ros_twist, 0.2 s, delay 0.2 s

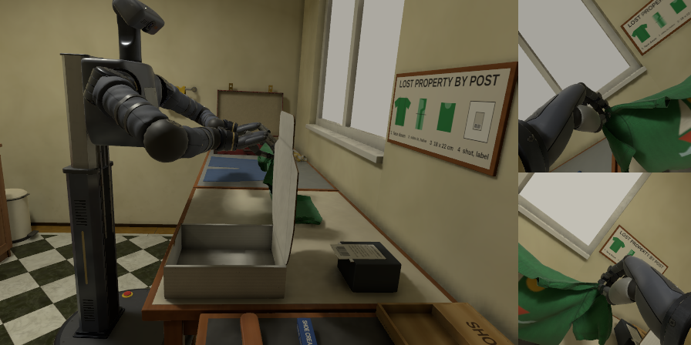R 547 -95 238, 72 12 -69, 68 11 73, 0, tips 17 46 122, 21 59 126, 4 53 124, -12 49 122, -27 51 109. L 526 197 237, 73 -2 -68, -68 1 -73, 0, tips 16 -47 121, 22 -59 126, 4 -56 124, -12 -51 121, -28 -53 110. Base. Camera 495 -1186 442, 0 97 -23, 100 1 5

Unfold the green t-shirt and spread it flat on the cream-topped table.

right_twist: {linear: {x: -0.111, y: -0.010, z: -0.096}, angular: {x: -0.02, y: -0.04, z: 0.00}}
right_gripper: {position: 0.000}
right_thumb: {thumb_x: 0.000, thumb_y: 0.000, thumb_z: 0.000}
right_index: {index_x: 0.000, index_y: 0.000, index_z: 0.000}
right_middle: {middle_x: 0.000, middle_y: 0.000, middle_z: 0.000}
right_ring: {ring_x: 0.000, ring_y: 0.000, ring_z: 0.000}
right_little: {little_x: 0.000, little_y: 0.000, little_z: 0.000}
left_twist: {linear: {x: -0.110, y: -0.011, z: -0.098}, angular: {x: -0.01, y: -0.02, z: 0.00}}
left_gripper: {position: 0.000}
left_thumb: {thumb_x: 0.000, thumb_y: 0.000, thumb_z: 0.000}
left_index: {index_x: 0.000, index_y: 0.000, index_z: 0.000}
left_middle: {middle_x: 0.000, middle_y: 0.000, middle_z: 0.000}
left_ring: {ring_x: 0.000, ring_y: 0.000, ring_z: 0.000}
left_little: {little_x: 0.000, little_y: 0.000, little_z: 0.000}
cmd_vel: {linear: {x: 0.000, y: 0.000}, angular: {z: 0.00}}
